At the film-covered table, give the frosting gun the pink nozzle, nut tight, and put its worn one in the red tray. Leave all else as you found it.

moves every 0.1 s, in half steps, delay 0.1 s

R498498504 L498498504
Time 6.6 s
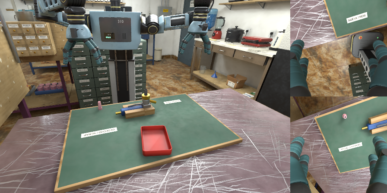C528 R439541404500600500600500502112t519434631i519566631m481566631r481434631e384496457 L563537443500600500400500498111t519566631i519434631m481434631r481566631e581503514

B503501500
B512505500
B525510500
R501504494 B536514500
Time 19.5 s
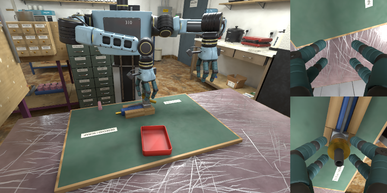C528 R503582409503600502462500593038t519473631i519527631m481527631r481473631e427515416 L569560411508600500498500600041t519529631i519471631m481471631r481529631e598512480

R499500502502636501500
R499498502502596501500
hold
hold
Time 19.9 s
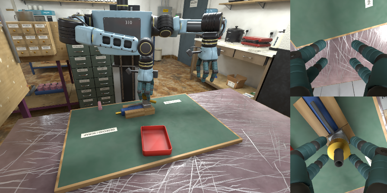C528 R503582409503600501533498594038t519473631i519527631m481527631r481473631e427515416 L569560411508600500498500600041t519529631i519471631m481471631r481529631e598512480

R496498503500502500500
hold
hold
R498500504t500506500i500494500m500494500r500506500
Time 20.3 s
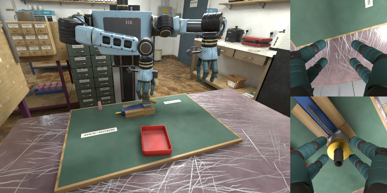C528 R503582409503600501536498593038t519473631i519527631m481527631r481473631e427514416 L569560411508600500498500600041t519529631i519471631m481471631r481529631e598512480

R498500504498498499500t500504499i500493499m500493499r500507499
R498500504498496499500t500518494i500472490m500472490r500528490
R497500501498494499500t500504500i500496500m500495500r500505500
R497500501500488500500t500498501i500501501m500501501r500499501
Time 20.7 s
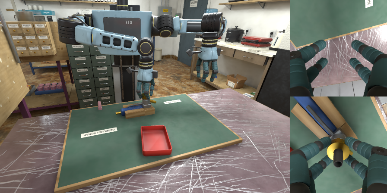C528 R503582409503600501534498594019t519482629i519517629m481517629r481482630e426514416 L569560411508600500498500600041t519529631i519471631m481471631r481529631e598512480

R497498501500476500500t499514495i500477489m500477490r500524489
R499500502500438500500t499530483i500456468m500457469r500544468
R499500502498398499500t500536475i500450454m500451454r500550454
R496498503496370498500t500534477i500452456m500453456r500548456
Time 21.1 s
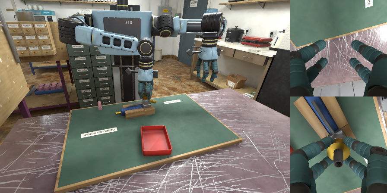C528 R503583409503600502503498600014t520485628i519515629m481514629r481485629e427515416 L569560411508600500498500600041t519529631i519471631m481471631r481529631e598512480

R496496503496360498500t499532479m500454457r500547457
R496496500496358500500t497531480i500453457m500457461r500545459
R496496498496358498500t495530481i500454459m500460464r500543461
R496496498496358498500t495529483i500455462m500462467r500542464
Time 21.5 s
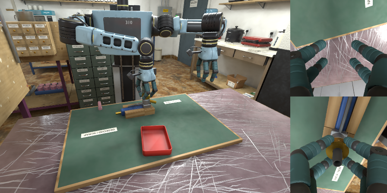C528 R503582409502600502427500568014t522485628i519516629m481510628r481487629e427515416 L570559411508600500498500600041t519529631i519471631m481471631r481529631e598512480

R498496499496358498500t496528483i500455463m500462468r500541465
R499498502496358498500t496528483i500456464m500463469r500541466
R499498502496358498500t496527484i501457466m501464471r501540468
R499498502496358498500
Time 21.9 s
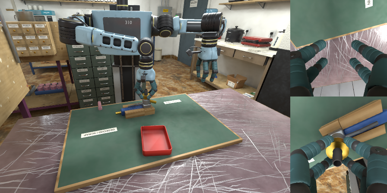C528 R503582409502600501401502490015t522485628i519516629m481510628r481487629e427515416 L569560411508600500498500600041t519529631i519471631m481471631r481529631e598512480

R499496502496358498500i501457467m501464472r501539469
R499496502496358498500t496527485i501457467m501465472r501539469
R499496502496358498500i501457467m501465472r501539469
R501496503496358498500i501458467m501465473r501539470
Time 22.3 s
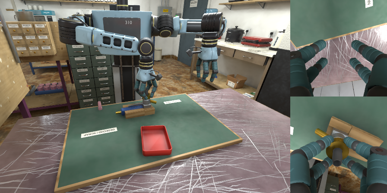C528 R503582409502600501442502419015t522485628i519516629m481510628r481487629e427515416 L569560411508600500498500600041t519529631i519471631m481471631r481529631e598512480

R500496504498358499500t496526485i501458468m501465473r501539470
R500496504498358499500i501458468m501465474r501539471
R498496504498358499500i501458468m501466474r501538471
R498496504498358499500i501458468m501466474r501538471
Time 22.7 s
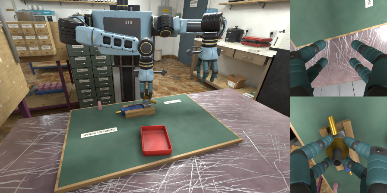C528 R503582409502600500523500403015t522484628i519516629m481511628r481487629e427515416 L569560411508600500498500600041t519529631i519471631m481471631r481529631e598512480

R498496504498358499500i501458468m502466474r501538471 L498498504
R497496505498358499500i502458468m502466474r502538471
R495496504498364499500i502458468m502466474r502538471
R495496504498404499500i502458468m502466474r502538471
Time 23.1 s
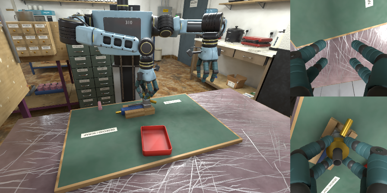C528 R504582409503600500588498453015t522485628i519516629m481511628r481487629e427515416 L570560411508600500498500600041t519529631i519471631m481471631r481529631e598512480

Ri502458468m502465474r502538471
Ri502458468m502466474r502538471
R495498504500498500500i502458468m502466474r502538471
Ri502458468m502466474r502538471
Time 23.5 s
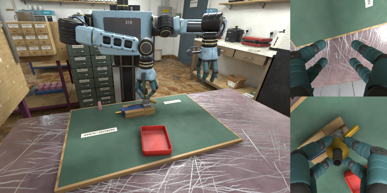C528 R504582409503600500596497473015t522485628i519516629m481511628r481487629e427515416 L570560411508600500498500600041t519529631i519471631m481471631r481529631e598512480

R496498503i502458468m502466474r502538471
Ri502458467m502466474r502538471
Ri502458467m502466474r502538471
R498498504i502458467m503466474r502538471
R499498502500500500500i502458467m503466474r502538471
Ri502458467m503466474r503538471
Rt495526485i503458467m503466474r503538471
Ri503458467m503466474r503538471
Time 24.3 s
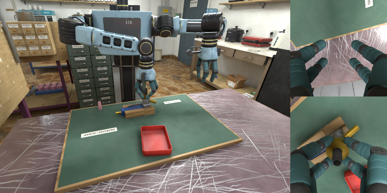C528 R503582409503600500596497473015t522484628i519516629m481511628r481487629e427515416 L569560411508600500498500600041t519529631i519471631m481471631r481529631e598512480

Rt496526486i502459470m502467476r502537473
R496498503t498513495i502478489m502482491r502520490
R495498504500502500500t501500500i500501500m500501500r500499500
R495498504500506500500t500498500i500502500m500502500r500498500
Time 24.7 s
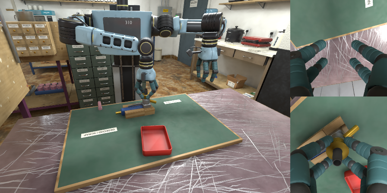C528 R503582409503600500596497473018t522483629i519517630m481512629r481486629e427515416 L570560411508600500498500600041t519529631i519471631m481471631r481529631e598512480

R497498505500512500500t500496500i500503500m500503500r500496500
R497498505502540501500t499492501i500506501m500510501r500491501
R497498505502584501500t498490501i500508500m500513501r500489501
R498500504502620501500t497493501i500508500m500514501r500489501
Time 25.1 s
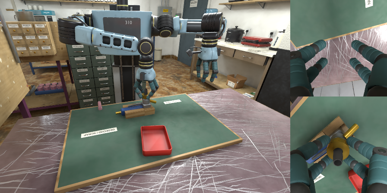C528 R503582409503600501588498453032t521475630i519523630m481521630r481478630e427515416 L569560411508600500498500600041t519529631i519471631m481471631r481529631e598512480

R499500502502638501500t498498501i500504501r500494501
R497500501503642499500m500503501r500498501
R497498501503642499500m500499501
R496498503503642499500r500501500
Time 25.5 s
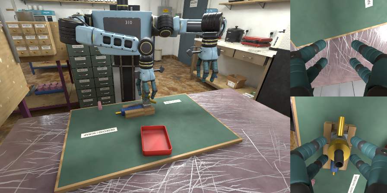C528 R503582409503600500524500403038t519473631i519527631m481529631r481472631e427515416 L570560411508600500498500600041t519529631i519471631m481471631r481529631e598512480

R498498504504642502500
R498500504504642502500
R499500502504642502500
R497498501502644501500
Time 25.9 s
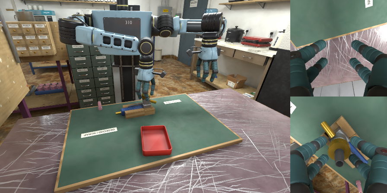C528 R503582409502600501442502418038t519473631i519527631m481527631r481473631e427515416 L570560411508600500498500600041t519529631i519471631m481471631r481529631e598512480

R497498501502644501500
R497498501502644501500
R499500502503642499500
R499500502503642499500
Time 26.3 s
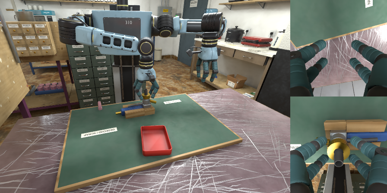C528 R503582409502600501400502491038t519473631i519527631m481527631r481473631e427515416 L570560411508600500498500600041t519529631i519471631m481471631r481529631e598512480

R498498504502642501500
R498498504504642502500
R498498504504642502500
R499498502504642500500
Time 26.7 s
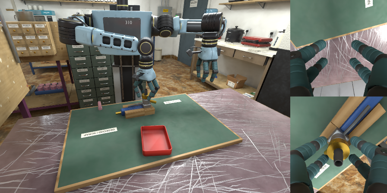C528 R503582409503600501428501569038t519473631i519527631m481527631r481473631e427515416 L570560411508600500498500600041t519529631i519471631m481471631r481529631e598512480

R497498501502644501500
R497498501502644501500
R496500503502642501500
R498500504503612499500
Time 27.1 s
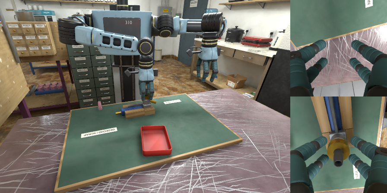C528 R503582409503600501505499600038t519473631i519527631m481527631r481473631e426515416 L570560411508600500498500600041t519529631i519471631m481471631r481529631e598512480

R499500502502566501500
R499498502502526501500
hold
hold
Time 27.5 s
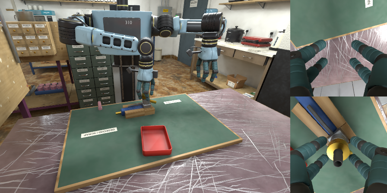C528 R503582409503600501534498594038t519473631i519527631m481527631r481473631e427515416 L570560411508600500498500600041t519529631i519471631m481471631r481529631e598512480

hold
hold
R497500501
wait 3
Rt499507500i500492500m500495500r500507500
R499500502498498499500t499510500i500490500r500510500
R499500502499496497500t500504500i500494500m500495500r500505500
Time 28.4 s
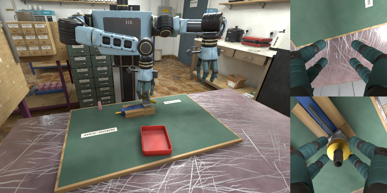C528 R503582409503600501534498594027t518479631i519522631m481524631r481477631e427515416 L570560411508600500498500600041t519529631i519471631m481471631r481529631e598512480

R497498501499494497500t500504500i500495500m500495500r500505500
R496498503500488500500t500499500m500495500r500503500
R498498504500476500500t500506498i500489496m500490497r500510497
R499498502497438501500t500517493i500472487m500474488r500526488
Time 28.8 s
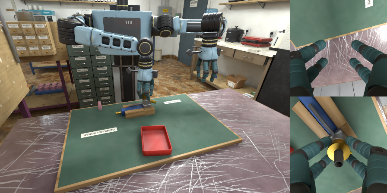C528 R503582409503600501527498596021t519481631i519518631m481519631r481481631e426515416 L569560411508600500498500600041t519529631i519471631m481471631r481529631e598512480

R499498502498400499500t500526486i500461475m500463477r500538476
R499498502496372498500t500523489i500465479m500468481r500535479
R499498502496362498500t499522489i500465477m500468480r500536477
R499496502496358498500t498522489i500462474m500466478r500538475
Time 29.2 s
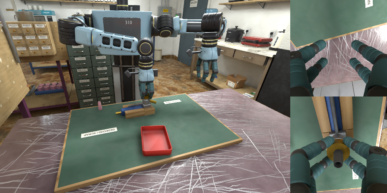C528 R503582409503600501462500592013t520486629i519515630m481515629r481484630e426515416 L569560411508600500498500600041t519529631i519471631m481471631r481529631e598512480

R499496502496358500500t498523487i500460472m500463475r500540472
R499496502496358500500t498523488i500461473m500464476r500538474
R499496502496358498500t498522488i500462474m500465477r500537475
R498496504496358498500t498521489i500463475m500466478r500537476
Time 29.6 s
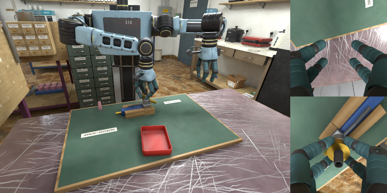C528 R503582409502600501405502532013t520486628i519515630m481515629r481484630e427515416 L570560411508600500498500600041t519529631i519471631m481471631r481529631e598512480

R498496504496358498500
R498496504496358498500
R498496504496358498500t498521490i500463476m500467479r500536477
R498496504496358498500
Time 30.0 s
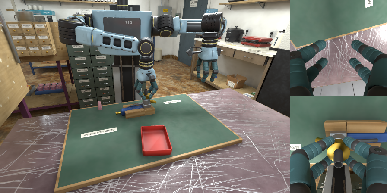C528 R503582409502600501414503449013t520486629i519515630m481515629r481484630e427515416 L570560411508600500498500600041t519529631i519471631m481471631r481529631e598512480

R498496504496358498500
R498496504496358498500
R498496504496358498500t498520491i501464477m501468481r501535478
R498496504496358498500t498519491i501465477m501468481r501535478
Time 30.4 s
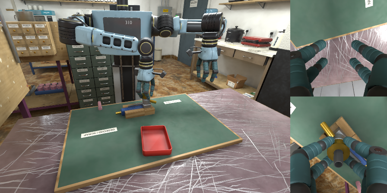C528 R503582409503600501482501402013t520486629i519515630m481515629r481484630e426515416 L570560411508600500498500600041t519529631i519471631m481471631r481529631e598512480

R496496503496358500500i501465478m501469482r501534479
R497496501496358500500t498518491i501466479m501470483r501533480
R497496501497358501500i501467479m501470483r501533480
R499498502497358501500t498518492i501467480m501471484r501533481
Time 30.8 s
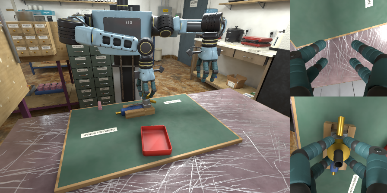C528 R503582409503600500562498422014t520486629i519515630m481515630r481484630e426515416 L570560411508600500498500600041t519529631i519471631m481471631r481529631e598512480

R499496502498366499500i501467480m501471484r501532481
R499496502498406499500i501467480m501471484r501533481
R497498501498452499500t498517492i501468480m501471484r501532481
Ri501468480m501472484r501532481
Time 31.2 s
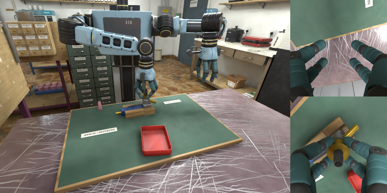C528 R503582409503600501596497472014t520486629i519515630m481515630r481484630e426515416 L569560411508600500498500600041t519529631i519471631m481471631r481529631e598512480

Rt498512495i501475487m501479490r501525487
Rt498510496i501477488m501481491r501523489
Rt499508497i501482492m501485494r501518492
Rt500503499i500494498m500495498r500506498
R498498504500502500500t500499500i500501500m500501500r500499500
R498498504500508500500t500498500i500503500m500503500r500497500
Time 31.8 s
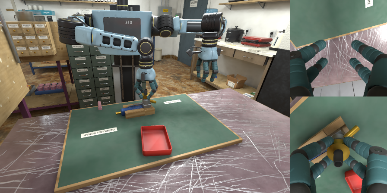C528 R503582409503600501596497473017t520484629i519517631m481517630r481482630e426515416 L570560411508600500498500600041t519529631i519471631m481471631r481529631e598512480

R499498502500520500500t500496500i500504500m500504500r500496500
R499498502500558500500t499491501i500510500m500508500r500492500
R497498501502598501500t499489501i500510500m500509500r500491500
R496498503504628502500t499493501i500506500m500506501r500495500
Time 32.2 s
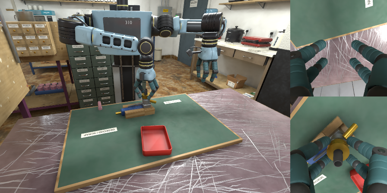C528 R503582409503600500584498446034t519475630i519525631m481524630r481475631e427515416 L570560411508600500498500600041t519529631i519471631m481471631r481529631e598512480

R496498503504638500500
R498500504503642499500t500500501
R499500502503642499500
R499500502502642501500
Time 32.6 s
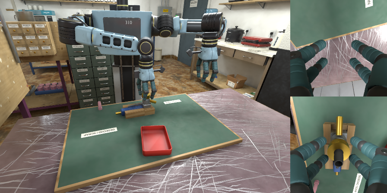C528 R503582409503600501516500401039t519472631i519527631m481527631r481473631e426515416 L570560411508600500498500600041t519529631i519471631m481471631r481529631e598512480

R499498502504642502500
R496498503504642502500
R496498503504642500500
R497498501503642499500
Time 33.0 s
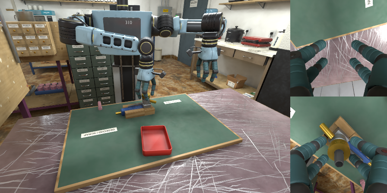C528 R503582409502600501436502423038t519473631i519527631m481527631r481473631e427515416 L570560411508600500498500600041t519529631i519471631m481471631r481529631e598512480

R499498502502642501500
R499498502502642501500
R498500504504642502500
R498500504504642500500
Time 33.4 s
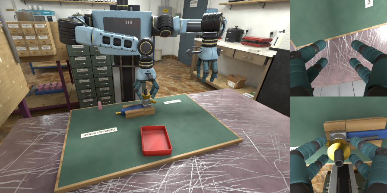C528 R503582409503600501400503498038t519473631i519527631m481527631r481473631e426515416 L570560411508600500498500600041t519529631i519471631m481471631r481529631e598512480

R496500503504642500500
R497498501504642502500
R499498502504642502500
R499498502504642502500
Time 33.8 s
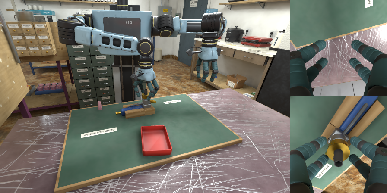C528 R503582409503600502433501574038t519473631i519527631m481527631r481473631e426515416 L569560411508600500498500600041t519529631i519471631m481471631r481529631e598512480

R499498502502642501500
R497498501502644501500
R498500504502636501500
R498500504503596499500
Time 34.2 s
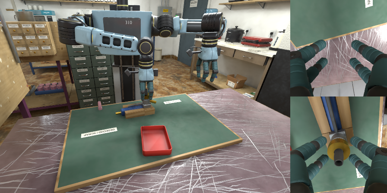C528 R503582409503600501512499599038t519473631i519527631m481527631r481473631e426515416 L570560411508600500498500600041t519529631i519471631m481471631r481529631e598512480

hold
R497498501
R497498501500502500500
hold
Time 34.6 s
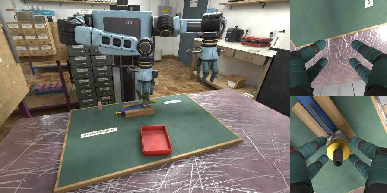C528 R503582409504600501532498595038t519473631i519527631m481527631r481473631e426515416 L570560411508600500498500600041t519529631i519471631m481471631r481529631e598512480

Rt500506499i500495500m500494500r500505500
R499498502500498500500i500490500m500490500r500510500
R499498502501496503500t500505500m500495500
Rt500504500i500496500m500495500r500504500
R497498501500496500500t500504500m500496500r500503500
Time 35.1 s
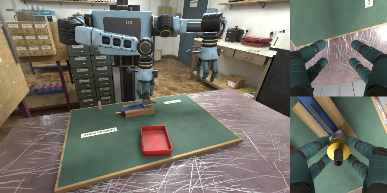C528 R503582409503600501531498595025t519478631i519520631m481521631r481481631e427515416 L569560411508600500498500600041t519529631i519471631m481471631r481529631e598512480

R497498501500490500500t500503499i500494498m500494498r500505499
R496498503498476499500t500515494i500474489m500476489r500525489
R498498504498438499500t500525487i500460476m500463477r500537477
R497498501498400499500t500525487i500461475m500463476r500538475
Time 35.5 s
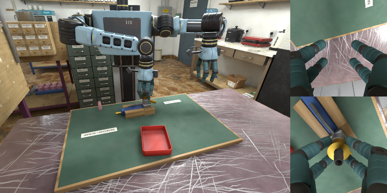C528 R503582409503600501522498597017t519483630i519517630m481516630r481484630e427515416 L570560411508600500498500600041t519529631i519471631m481471631r481529631e598512480

R497496501498372499500t499521490i500464478m500467480r500535478
R497496501498362499500t498522489i500462475m500465477r500538475
R497496501496360498500t498523488i500460472m500462474r500540472
R497496501496360498500t498525486i500458469m500461471r500542469
